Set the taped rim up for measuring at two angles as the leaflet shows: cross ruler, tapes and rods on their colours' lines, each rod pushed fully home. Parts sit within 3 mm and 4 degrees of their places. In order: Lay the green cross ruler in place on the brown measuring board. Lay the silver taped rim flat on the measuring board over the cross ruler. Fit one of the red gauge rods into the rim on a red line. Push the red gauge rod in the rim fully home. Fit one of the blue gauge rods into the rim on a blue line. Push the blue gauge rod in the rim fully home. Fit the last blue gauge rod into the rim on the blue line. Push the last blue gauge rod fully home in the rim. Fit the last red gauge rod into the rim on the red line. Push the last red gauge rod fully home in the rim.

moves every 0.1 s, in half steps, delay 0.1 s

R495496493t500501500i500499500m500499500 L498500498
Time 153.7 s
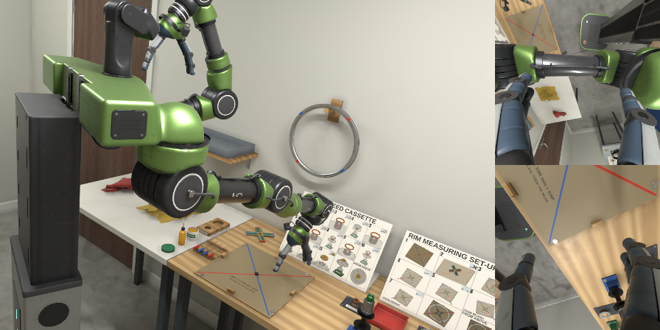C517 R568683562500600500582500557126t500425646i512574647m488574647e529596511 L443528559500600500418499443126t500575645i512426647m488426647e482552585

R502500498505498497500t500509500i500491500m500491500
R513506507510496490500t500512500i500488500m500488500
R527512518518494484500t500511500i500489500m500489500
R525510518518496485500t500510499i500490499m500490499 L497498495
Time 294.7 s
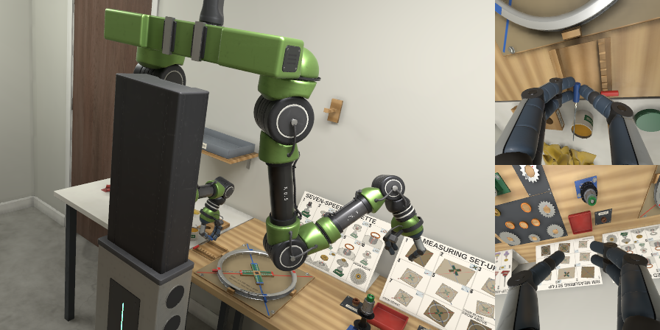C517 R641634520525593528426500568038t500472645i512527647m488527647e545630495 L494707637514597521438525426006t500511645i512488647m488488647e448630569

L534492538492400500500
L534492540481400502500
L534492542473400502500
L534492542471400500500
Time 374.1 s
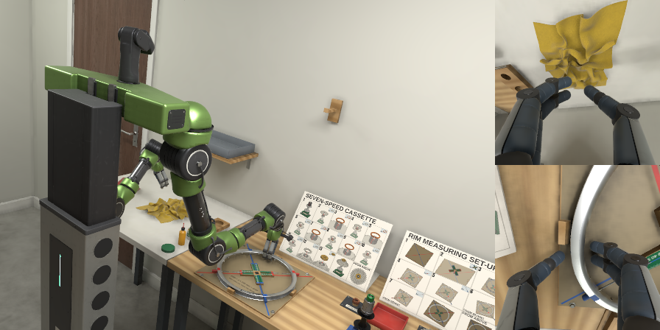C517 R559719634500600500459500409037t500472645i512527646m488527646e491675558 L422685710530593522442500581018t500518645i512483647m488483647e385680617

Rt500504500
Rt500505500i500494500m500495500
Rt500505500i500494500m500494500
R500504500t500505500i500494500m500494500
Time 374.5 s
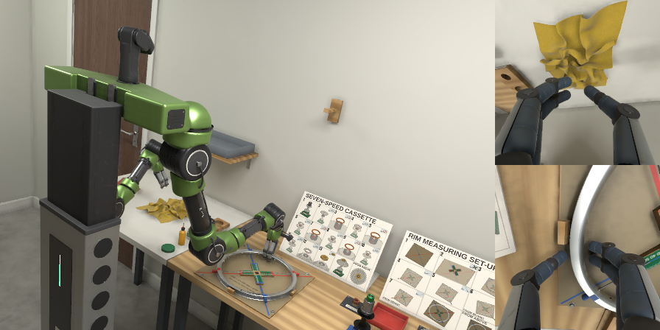C517 R559719634500600500459500409026t500478646i512522647m488522647e491675558 L422685710530593522442500581018t500518645i512483647m488483647e385680617

Rt500505500i500494500m500494500
Rt500505500i500494500m500494500
Rt500505500i500494500m500494500
Rt500505500i500494500m500494500
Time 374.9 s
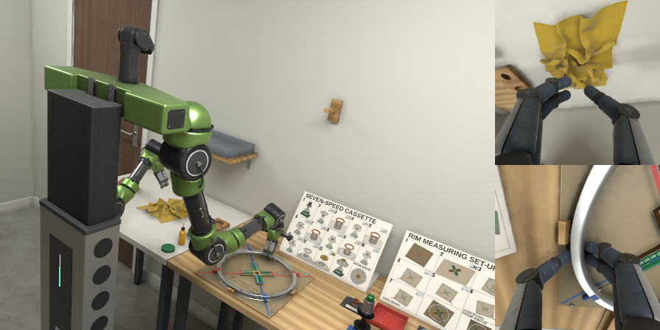C517 R559719634500600500459500409016t500484646i512518647m488517647e491675558 L421685710530593522442500581018t500518645i512483647m488483647e385680617

Rt500505500i500499499m500499499
Rt500501500i500498499m500498499
Rt500509496i500491497m500491497
Rt500516492i500483494m500483494
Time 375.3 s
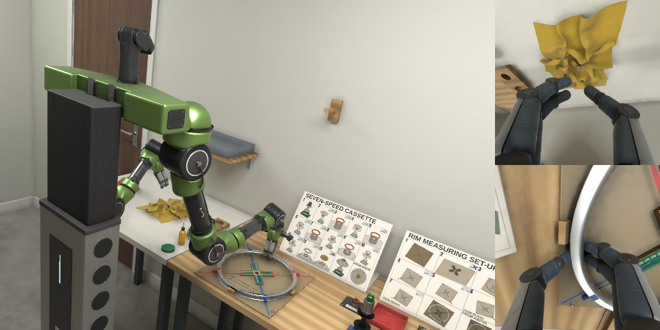C517 R559719634500600500459500409012t500487645i512517647m488516647e491675558 L422685710530593522442500581018t500518645i512483647m488483647e385680617

Rt500523487i500478491m500478491
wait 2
Rt500521489
R500500498
hold
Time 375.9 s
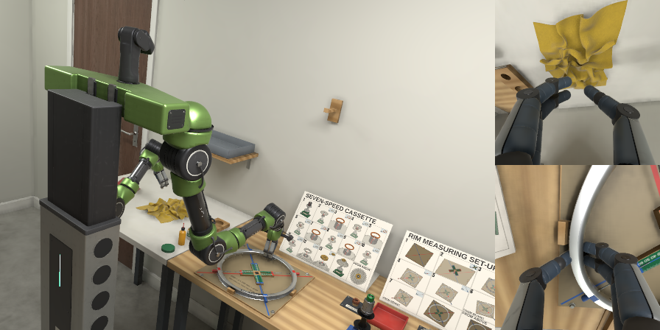C517 R559719634500600499459499409009t500488644i512515646m488514646e491675558 L422685710530593522442500581018t500518645i512483647m488483647e385680617

R502500498
R503500497
hold
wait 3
R500502498
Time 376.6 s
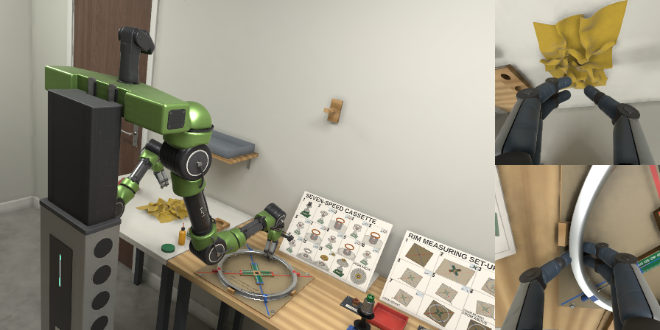C517 R559719634500600499459499409010t500487644i512515646m488514646e491675558 L422685710530593522442500581018t500518645i512483647m488483647e385680617

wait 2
Rt500516492i500485494m500485494
Rt500506498i500495499m500495499
Rt500499500i500501500m500501500
Rt500498500i500502500m500502500
Rt500497500i500503500m500503500
Rt500496500i500504500m500504500
Rt500486500i500512500m500512500
Rt500484501i500514501m500514501
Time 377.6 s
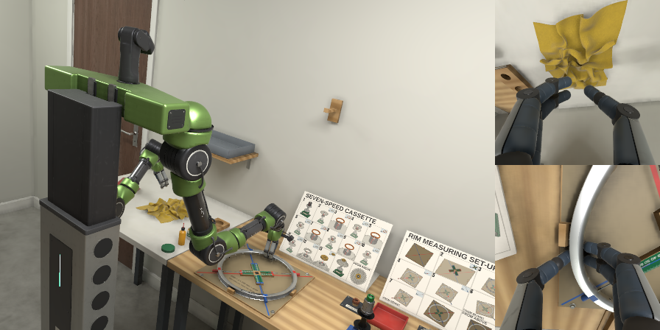C517 R559719634500600500459500409019t500482644i512520646m488518646e491675558 L422685710530593522442500581018t500518645i512483647m488483647e385680617

Rt500484501i500514501m500514501
Rt500488501i500511501m500511501
hold
Rt500502501
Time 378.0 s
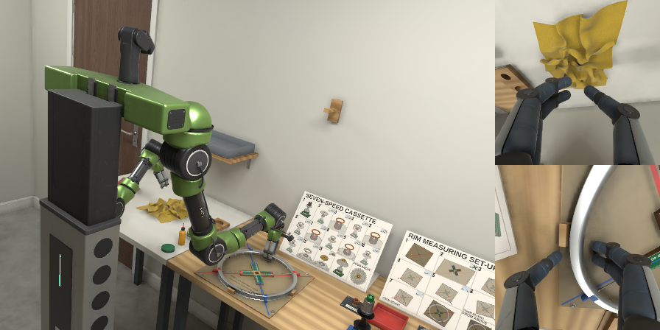C517 R560719634500600500459500409048t500466645i512531646m488530646e491675558 L422685710530593522442500581018t500518645i512483647m488483647e385680617

Rt500506500
Ri500503501m500503501
R497500497i500502501m500502501
R497494497i500501501m500501501
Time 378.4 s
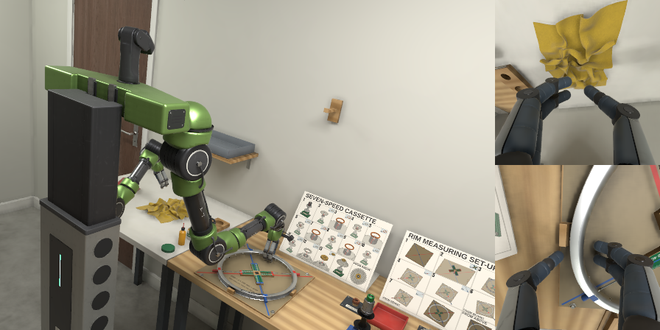C517 R559719634500600500459500409044t500471645i512533646m488531646e491675558 L422685710530593522442500581018t500518645i512483647m488483647e385680617

R498484498i500500501m500500501
R498468498i500498500m500498500
R501452496i500495500m500495500
R503442488500502500500t500501500i500497499m500498499
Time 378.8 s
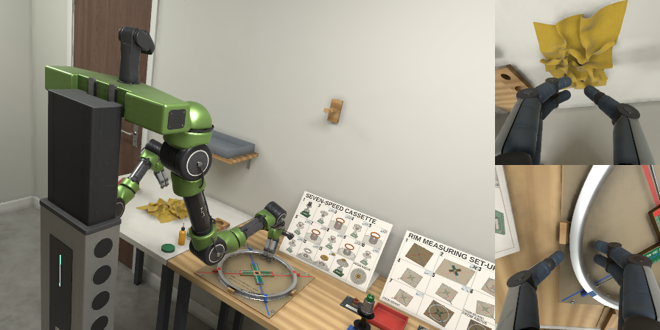C517 R559714633500600500459500409042t500471645i512531647m488530647e491675558 L422685710530593522442500581018t500518645i512483647m488483647e385680617

R508436475498504502500t500505499i500496499m500496499
R514438454496506501500t500495502i500507501m500507501
R521444433495506503500t500474503i500525502m500525502
R527452414493508503500t500463501i500535501m500536501
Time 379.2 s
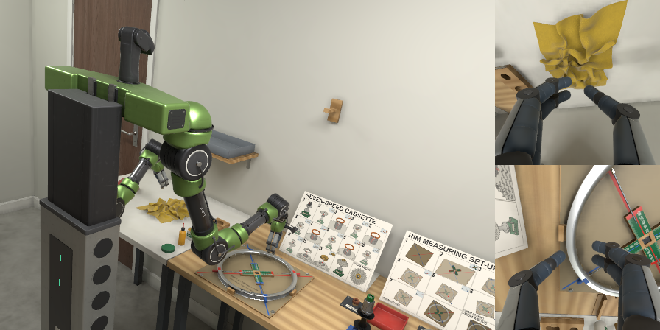C517 R561704627499600498457498410053t500466647i512537648m488536648e493675557 L422685710530593522442500581018t500518645i512483647m488483647e385680617

R533456399493510505500t500465498i500531498m500531498
R535460391491510504500m500519497
R535460389491510504500i500508498m500509498
R535462389491510504500
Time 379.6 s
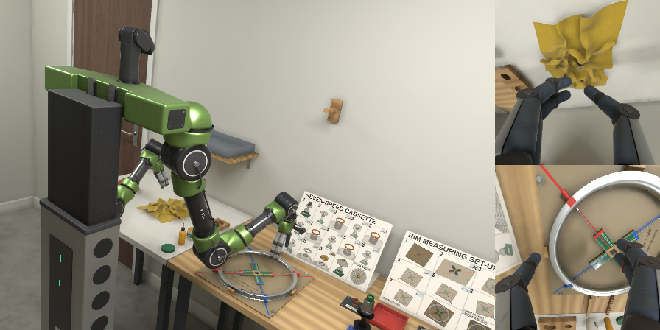C517 R568696607497600494451493413118t500432646i512567646m488567646e495675553 L422685710530593522442500581018t500518645i512483647m488483647e385680617

R537460389490510506500
R537462389490512506500
R535460391490510506500
R533464397491510504500
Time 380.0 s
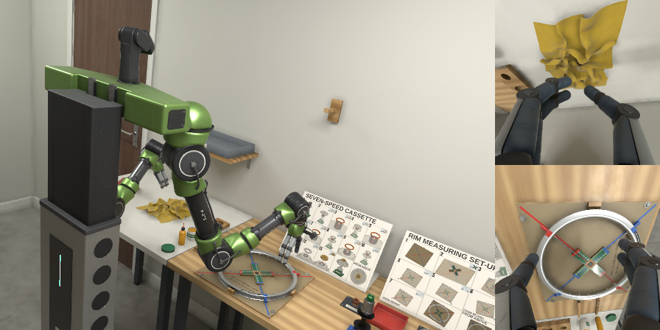C517 R573691590493599490447488416119t500431645i512567646m488568646e499674549 L422685710530593522442500581018t500518645i512483647m488483647e385680617

R530464404493510505500
R523472423493508503500
R517478442495506503500
R509488467
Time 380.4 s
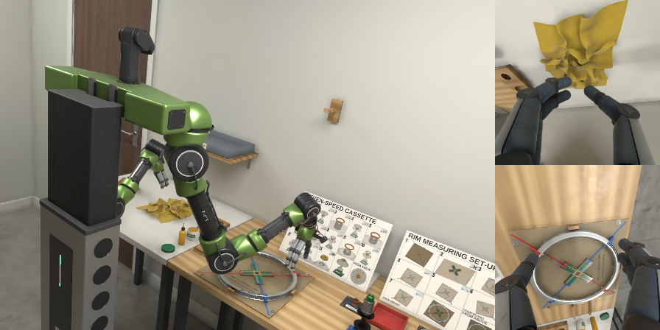C517 R578685575490599487443483420119t500431645i512567646m488568646e503673546 L422685710530593522442500581018t500518645i512483647m488483647e385680617

hold
R499498496
hold
hold
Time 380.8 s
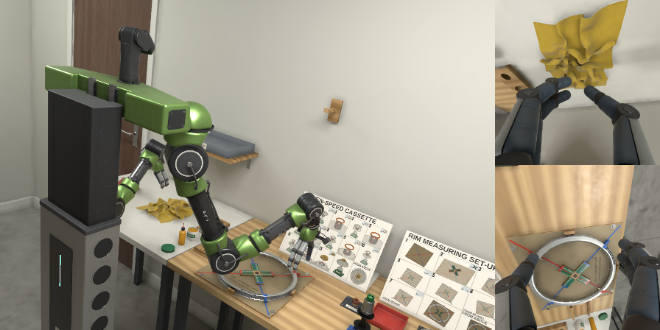C517 R578685574490598486443483420119t500431645i512567646m488568646e504673545 L422685710530593522442500581018t500518645i512483647m488483647e385680617

hold
hold
hold
hold
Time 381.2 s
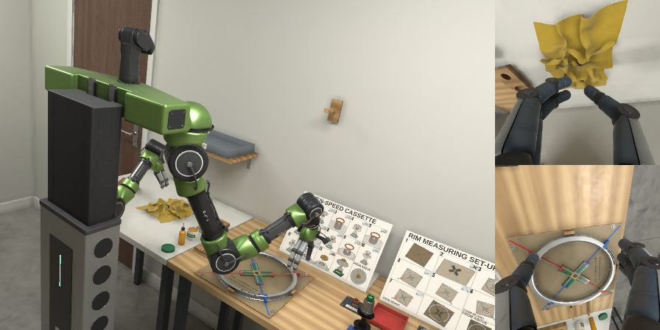C517 R578685574490598486443483420119t500431645i512567646m488568646e504673545 L422685710530593522442500581018t500518645i512483647m488483647e385680617

hold
hold
hold
hold
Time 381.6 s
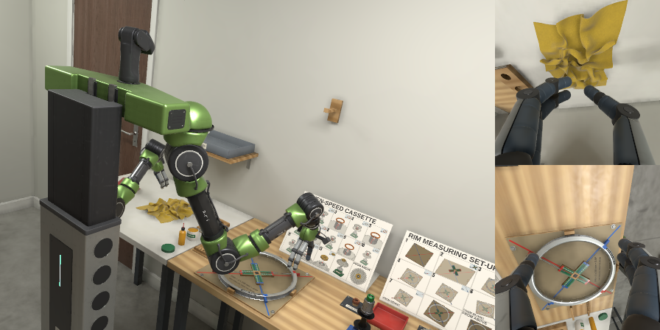C517 R578685574490598486443483420119t500431645i512567646m488568646e504673545 L422685710530593522442500581018t500518645i512483647m488483647e385680617

done
